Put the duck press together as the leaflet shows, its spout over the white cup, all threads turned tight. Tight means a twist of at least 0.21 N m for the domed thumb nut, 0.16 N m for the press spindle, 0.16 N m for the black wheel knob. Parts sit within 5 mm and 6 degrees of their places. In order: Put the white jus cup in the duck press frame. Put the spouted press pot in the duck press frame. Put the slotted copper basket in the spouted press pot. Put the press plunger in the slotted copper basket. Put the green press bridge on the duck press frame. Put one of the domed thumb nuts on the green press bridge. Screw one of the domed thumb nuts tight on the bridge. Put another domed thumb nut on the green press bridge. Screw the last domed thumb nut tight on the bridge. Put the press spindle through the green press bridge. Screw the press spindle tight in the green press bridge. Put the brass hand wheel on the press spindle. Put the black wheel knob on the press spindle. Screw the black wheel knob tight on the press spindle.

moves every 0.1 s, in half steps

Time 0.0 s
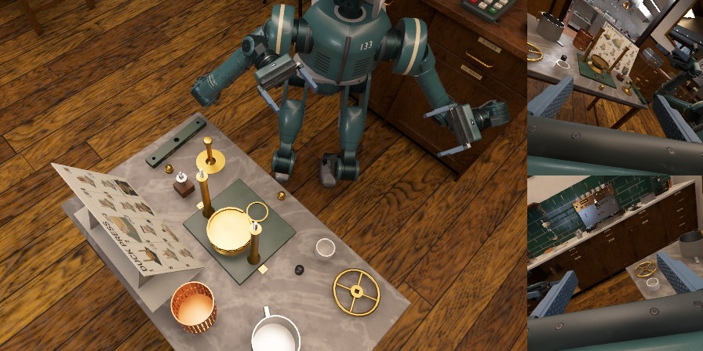C560 R533705429552508415416520450110e463763487 L634733423406507468468458585110e684787489

hold
R500496500 L500496500
R500486500e500486500 L500486500e500486500
R500474500e501474502 L500474500e498472501
R500462500e500462500 L500462500e500462500
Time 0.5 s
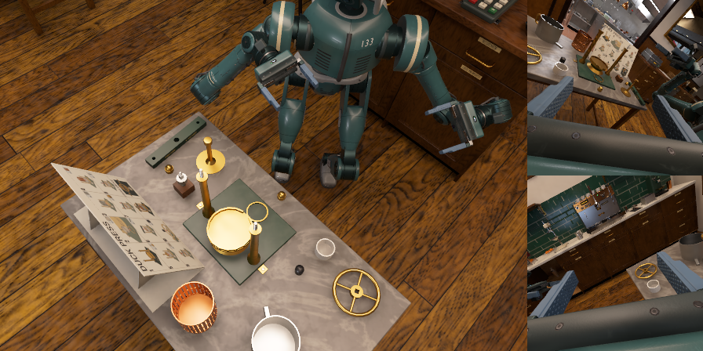C560 R533701429552507415416520450110e463759487 L634729423406507468468458585110e684783489

R500452500e500452494 L500452500e503456497
R500448500e500450494 L500448500e505452495
R500454500e499456498 L500456500e502456499
R500462500e501460502 L500462500e499460502
R500460500e500458500 L500458500e500458500
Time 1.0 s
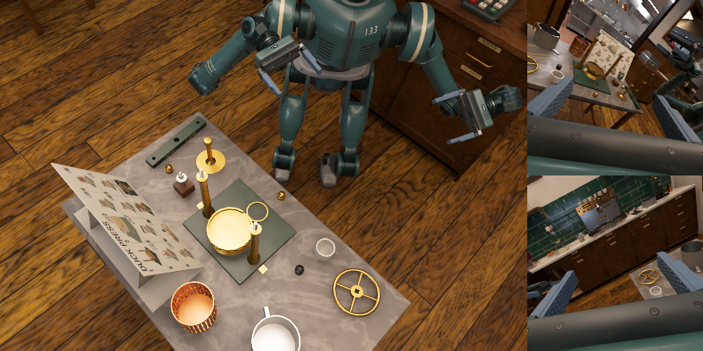C560 R533688429552508415416520450110e463747486 L634716423406507468468458585110e685771489

R500458500e499458498 L500458500e499458498
R500458500e500458500 L500458500e500460500
R500460500e501460502 L500462500e499460502
R500458500e500458500 L500458500e500458500
R500458500e500460500 L500458500e500458500
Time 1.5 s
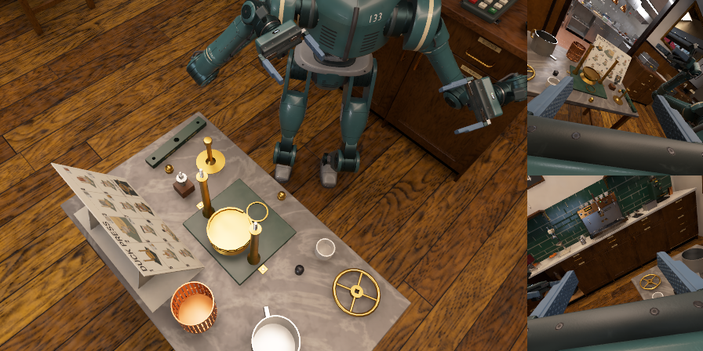C560 R533676429552507415416520450110e463735486 L634704423406507468468458585110e685760488

R500460500e501460502 L500460500e500460500
R500462500e499462502 L500462500e499462502
R500470500e500468508 L500470500e495466505
R500482500e500482508 L500482500e495476505
hold
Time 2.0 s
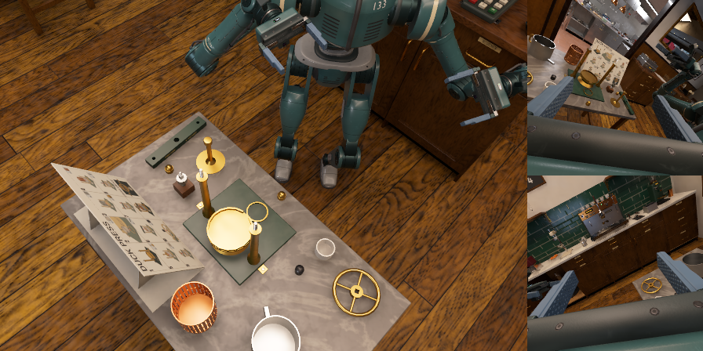C560 R533669429552508415416520450110e463726487 L634696423406507468468458585110e684750489

hold
hold
hold
hold
B501500498
B506500491
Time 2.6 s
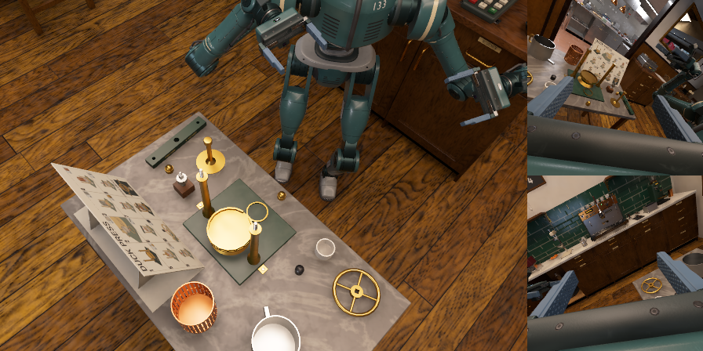C560 R533668429552507415416520450110e463726487 L634696423406507468468458585110e684750489

B513500479
B521500467
B528500455
B534500445
B538499438
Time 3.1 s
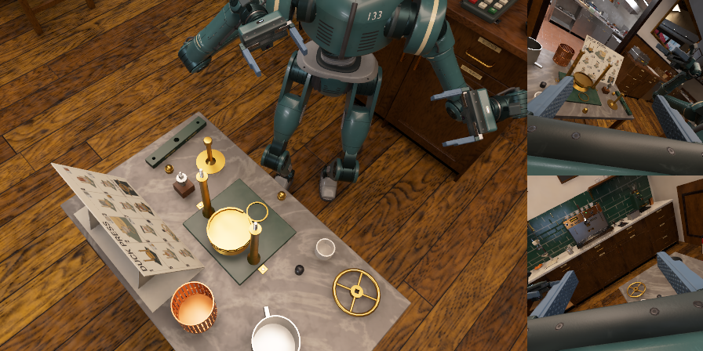C560 R520668425542507410410520460110e457726492 L620696407402507479478458588110e675750463

B543498432
B545498428
B546498425
B546498424
B545499427
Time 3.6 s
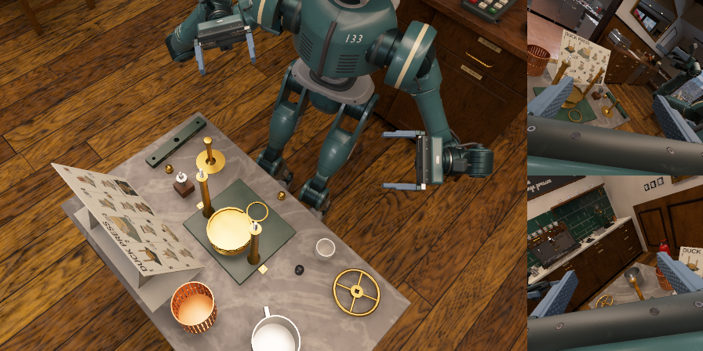C560 R485668422513508401403520489110e445726504 L575696375401507509505458591110e647750415

B543499431
B538499438
B533499445
B527499456
B521500466
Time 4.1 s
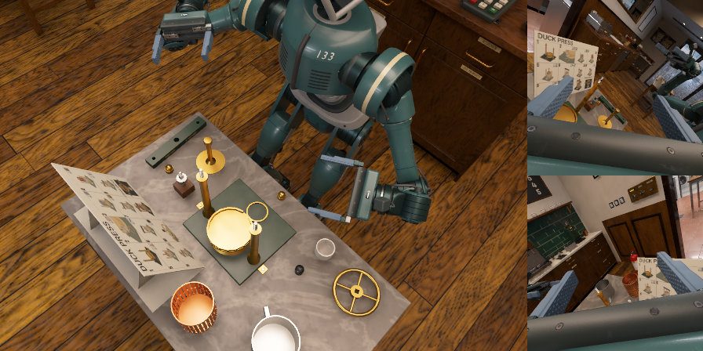C560 R458668427491508401403520511110e438726515 L535696361405507532526458587110e615750383

B514500478
B506500490
hold
hold
hold
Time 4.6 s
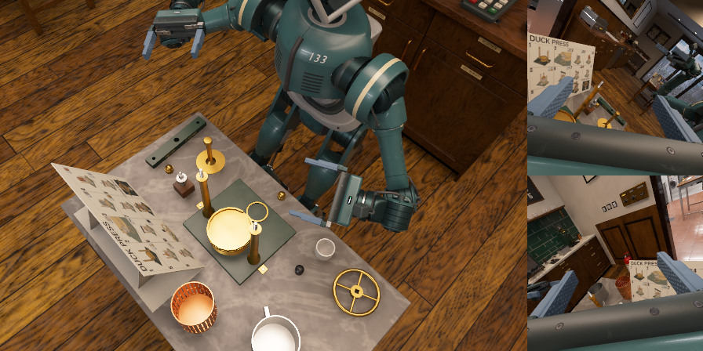C560 R454668428486507401403520515110e437726518 L528696360407507535529458586110e609750379

hold
hold
hold
L505518496501498496500
L512540492499494490478
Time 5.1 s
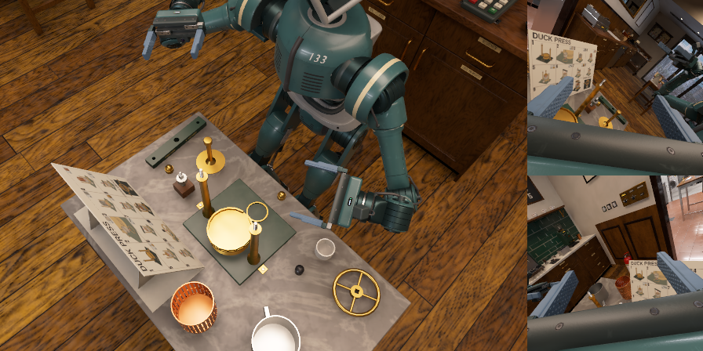C560 R454668428486507401403520515110e437726518 L529699359406509534527457586110e610750379

L521566488498486480500
L529588484499480469500
L532600481499476461500
L531604479498474457500
L530602481497472453500e545492533
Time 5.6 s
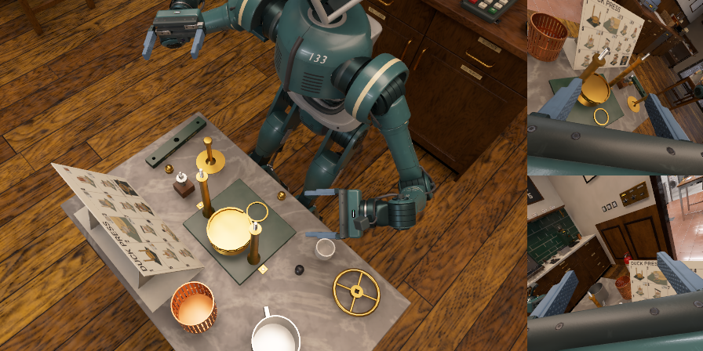C560 R454668428486508401403520515110e437726518 L537725354410541514494456589088e622751389

L531598485497470453500e541488526
L532596487499470452500e540484522
L532596489498470451500e535482515
L534594495498470451500
L537594500499470452500
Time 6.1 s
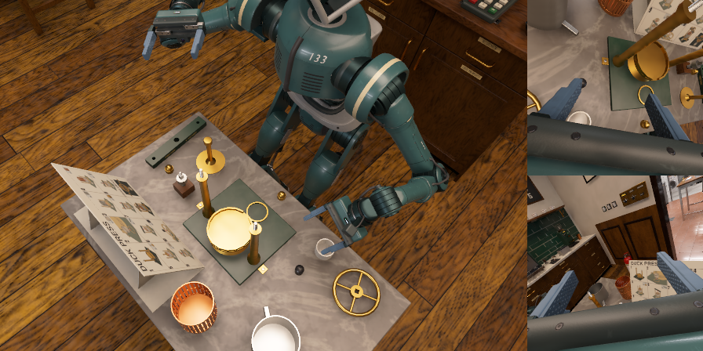C560 R454668428486508401403520515110e437726518 L546752351437577490451471582088e632747395

L543594506497470453500
L548594514498470455500
L550588523499474459500
L548578530498478465500
L538558531499486475500
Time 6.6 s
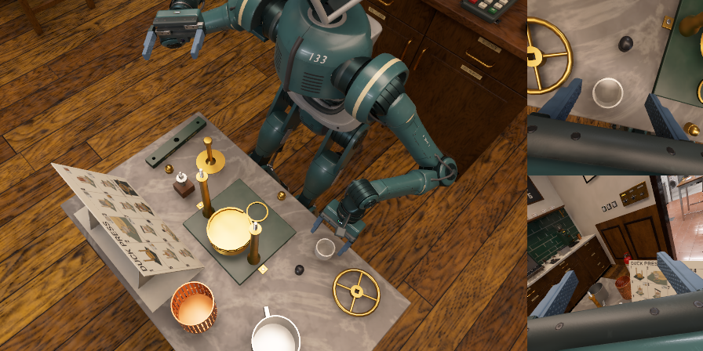C560 R454668428486508401403520515110e437726518 L559775357474594477426496567088e638744400

L526536524500492485500
L514518513500496494500
hold
hold
hold
L499520498499500498500
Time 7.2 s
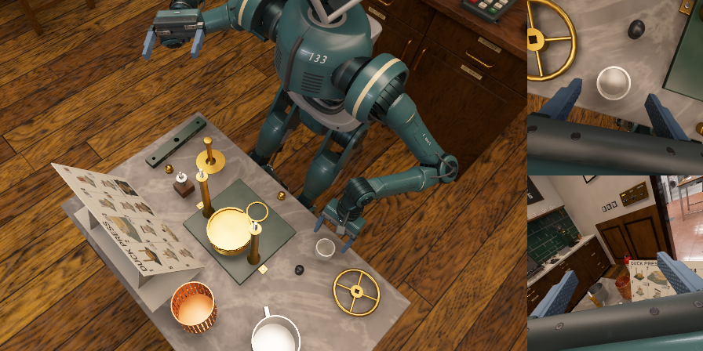C560 R454668428486507401403520515110e437726518 L561779359479595476424500565088e640744403

L496540495
L494548493
L494550493
L494546493
L494538493500500500464
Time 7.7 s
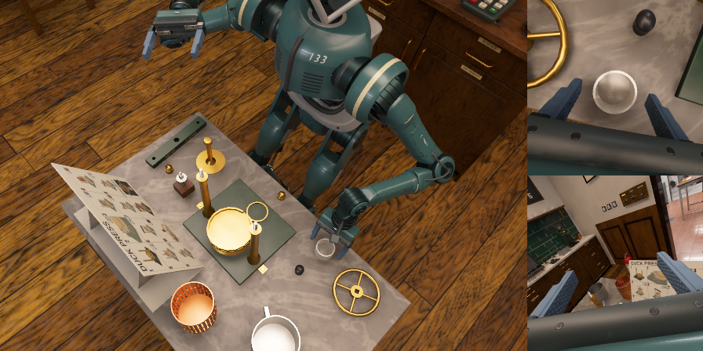C560 R454668428486508401403520515110e437726518 L560790358480595476424500565088e638747404

L496524495
L499514498
hold
hold
hold
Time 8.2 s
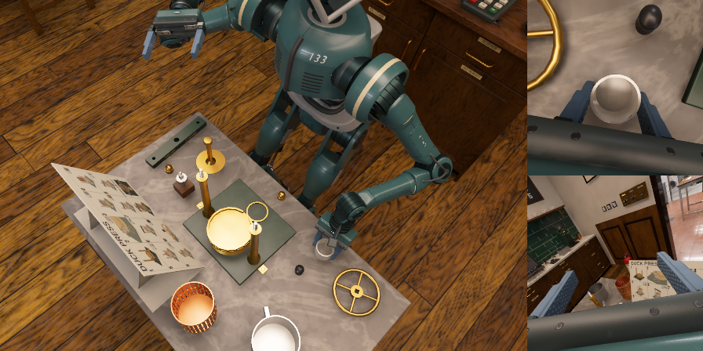C560 R454668428486508401403520515110e437726518 L560795357480595476424500565058e637747405

L494486502
L487472506500502500493
L464464519500508500500
L440460532500512500504e460522470
L422460539500516500500e440530463
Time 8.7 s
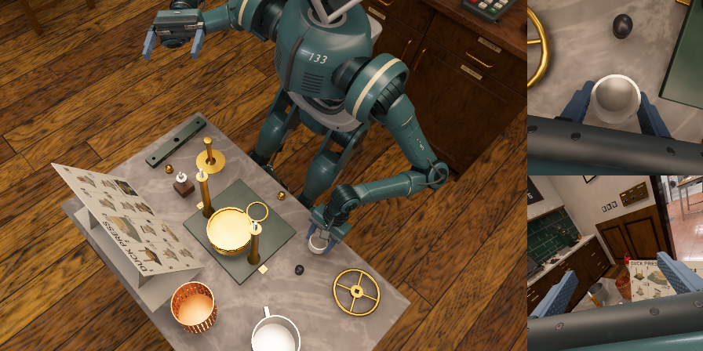C560 R454668428486507401403520515110e437726518 L552788361479595477428501569058e632750400

L411462544500520500500e429530454
L407468547500524500500e428512437
L407476552502524501500e429498427
L407488553502524501500e426492432
L410500557500524500500e421492443
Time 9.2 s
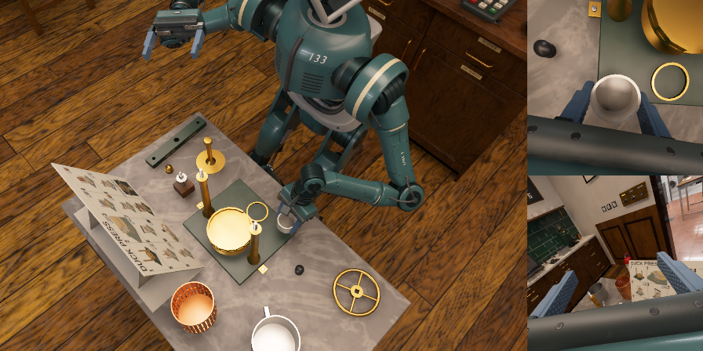C560 R454668428486508401403520515110e437726517 L527780375475595482444501583058e612753384

L413508558501520502500e419496457
L417512559502518501500e419500471
L436512545502512501500e434498481
L455510532502508501500e454494486
L478506517e477496492
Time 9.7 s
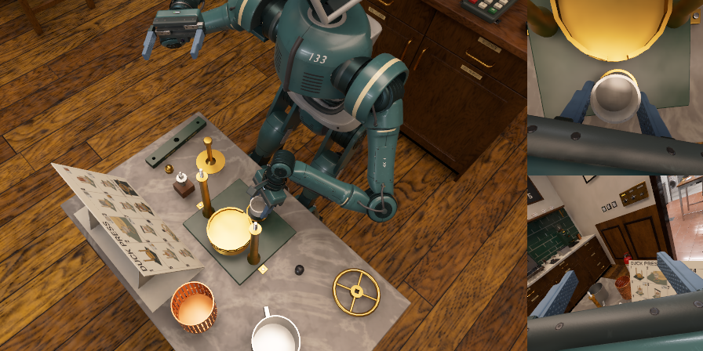C560 R454668428486508401403520515110e437726518 L508783388473595486457501590058e593752376

hold
L500500500500500500500
L500500500
L500502500
L502512501
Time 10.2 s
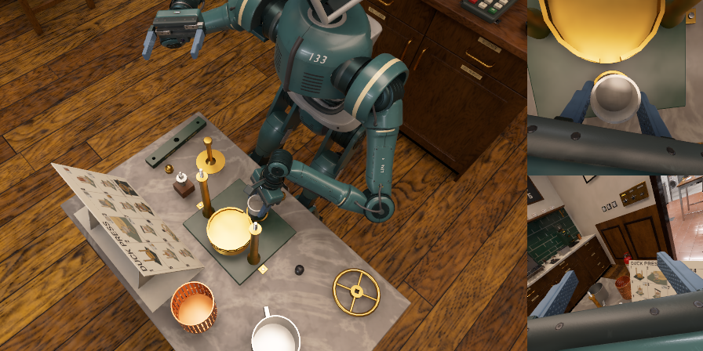C560 R454668428486508401403520515110e437726518 L507783389472595486457501590058e592752376

L504526501499498502500
L504530499
L502526499500500500500
L500524500
L500522500
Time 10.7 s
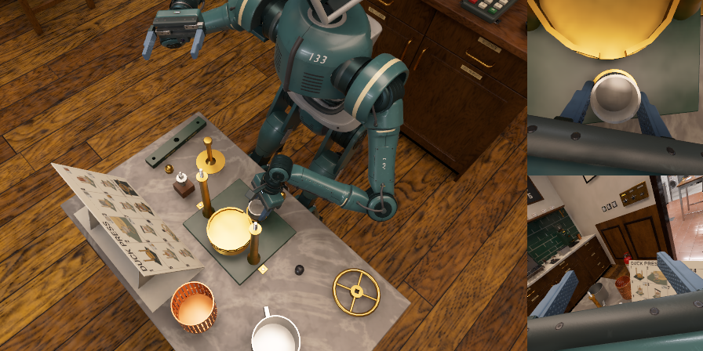C560 R454668428486508401403520515110e437726518 L508791389472595486457501590058e594753377

L500512500
hold
hold
L502502501500500500517
hold
L500502500
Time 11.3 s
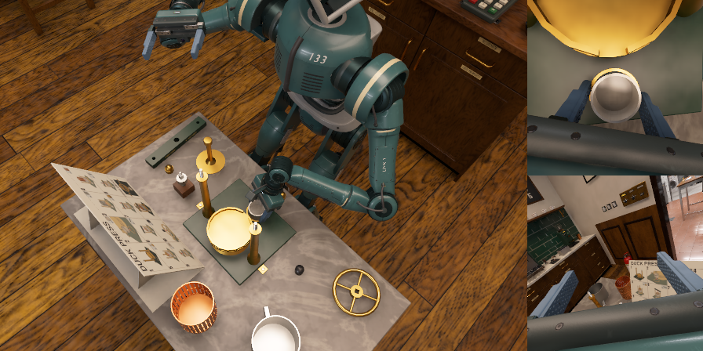C560 R454668428486508401403520515110e437726518 L508792389472595486457501590069e595753378

hold
hold
hold
L501488502
L503470503
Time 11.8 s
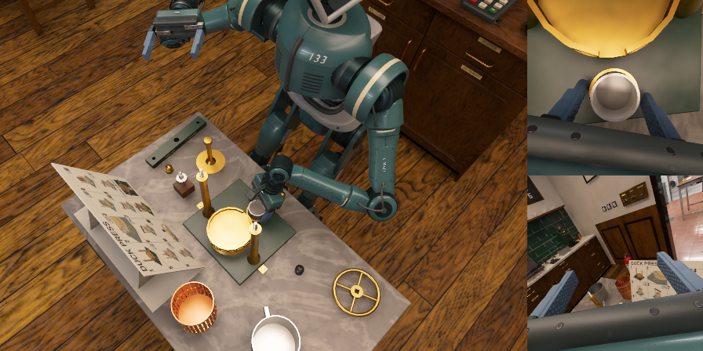C560 R454668428486508401403520515110e437726518 L508790389472595486457501590075e595753378

L508460500
L512462492500498500500
L520462474498494501466
L531458449497492503500
L540456430497488503500
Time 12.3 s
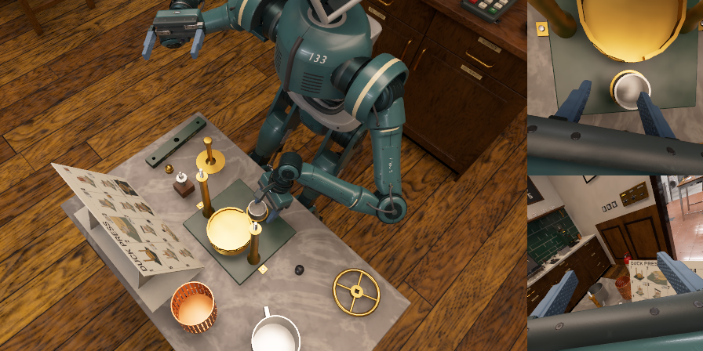C560 R454668428486507401403520515110e437726518 L513780383471594483453501588065e599748373

L545458418497484505500
L545460410495480505500
L544464406493478506500
L537468404493478506500
L529470398493476506500
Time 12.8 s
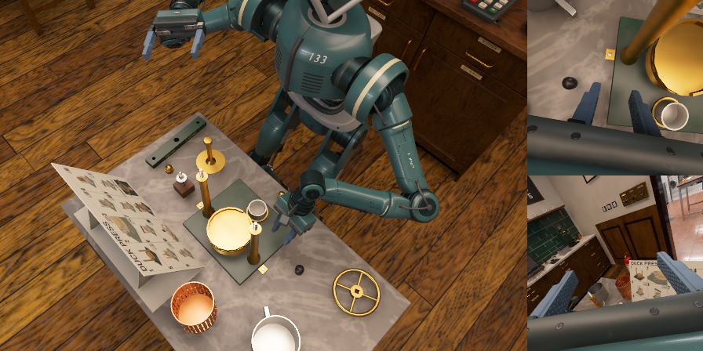C560 R454668428486507401403520515110e437726518 L525769356470591473436502577041e614736368

L518476395491476507500
L503482393491476507500
L488486391493474506500
L476490393493474506500
L467492397491476507500
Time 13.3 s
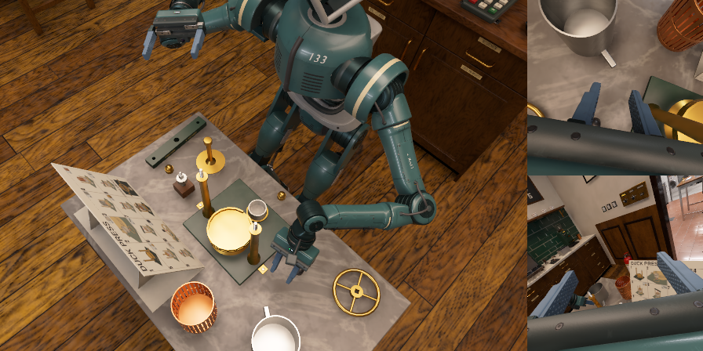C560 R454668428486508401403520515110e437726518 L522764326473588460419502559041e610733365

L459492401491478507500
L454494405493480506500
L449496408495484505500
L453496424495488504500
L462498446497492503500
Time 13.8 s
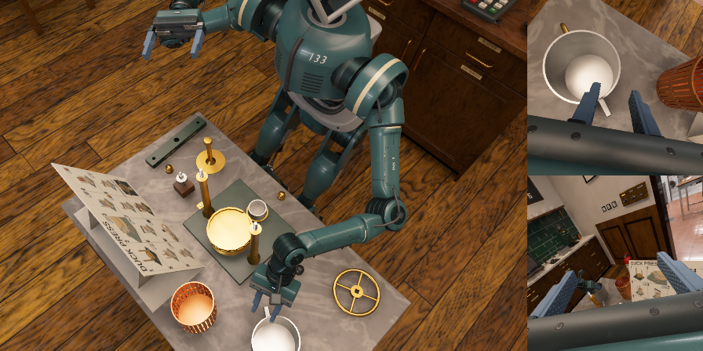C560 R454668428486508401403520515110e437726517 L510763302476584452411501545041e591734361

L475500470496494501500
L488500489498498501500
hold
L498500501
hold
L497512497
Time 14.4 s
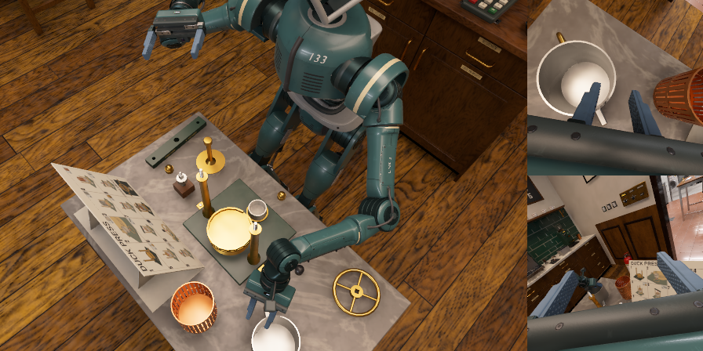C560 R454668428486508401403520515110e437726518 L508763299476584451410500544041e586733360

L495530489498498501500
L493546481
L492552479
L492550479
L491546484
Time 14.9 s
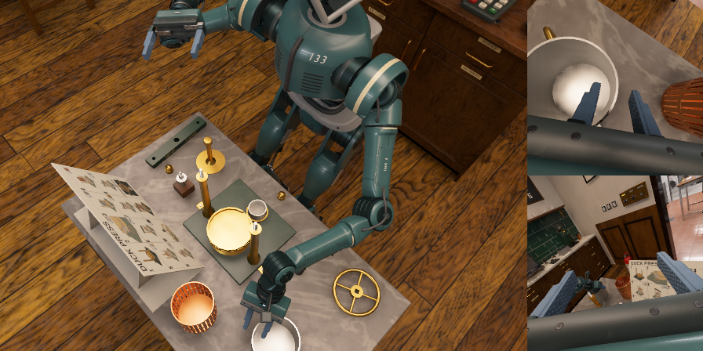C560 R454668428486508401403520515110e437726518 L506775295477584450410501543041e582736362

L494534487500498500460
L496518493
L499508496
hold
hold
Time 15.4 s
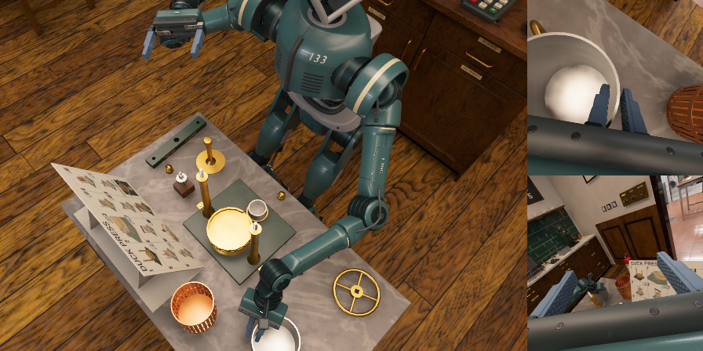C560 R454668428486508401403520515110e437726518 L505780293477584450409501542013e579736362

hold
hold
hold
hold
L499480502500502500500
L495458505500506500500
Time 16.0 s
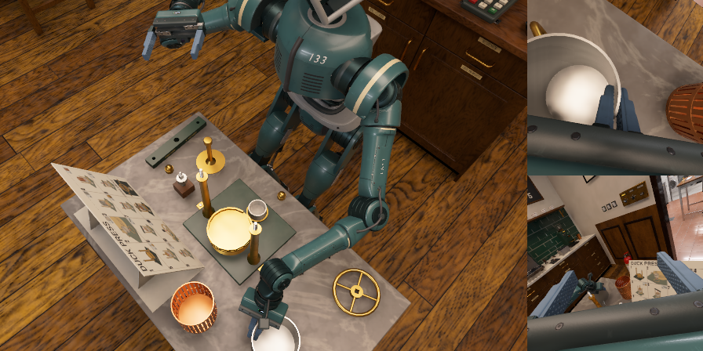C560 R454669428486508401403520515110e437726518 L505779293476584451410500543006e580736362

L487422512498510499500
L478394525495514497500
L465392539495520497500
L456404550495524497500
L450416560495526497500
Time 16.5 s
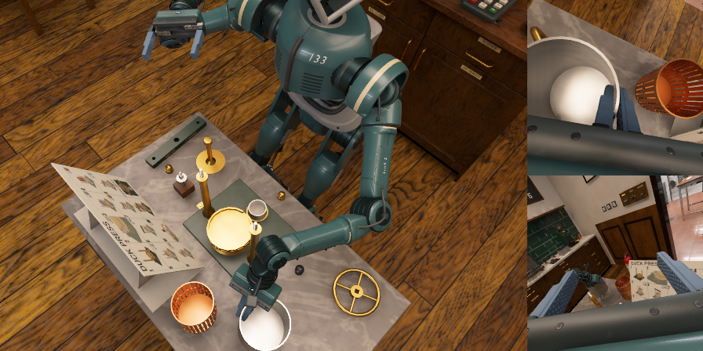C560 R454668428486508401403520515110e437726517 L496756303469584456418500558007e579730359

L446422567495526497500
L444430572495528497500
L441436577493530498500
L444446580493530498500
L448454588495532497500
